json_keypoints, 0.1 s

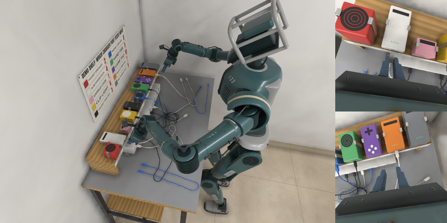R 536 -328 210, 43 -1 -90, -1 -100 1, 28. L 579 257 137, 54 1 -84, 1 -100 0, 11. Base. Camera 218 894 1060, 17 -69 -71, -97 -23 -1
{"right": {"points": [484.6, -326.2, 318.4, 535.9, -303.7, 209.6, 535.3, -351.7, 209.9]}, "left": {"points": [514.2, 256.1, 238.7, 578.7, 241.1, 137.4, 578.3, 272.5, 137.4]}, "base": [0.0, 0.0, 0.000]}

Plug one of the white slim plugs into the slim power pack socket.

{"left": {"points": [518.1, 256.0, 238.6, 582.7, 246.8, 137.4, 582.5, 266.8, 137.4]}}
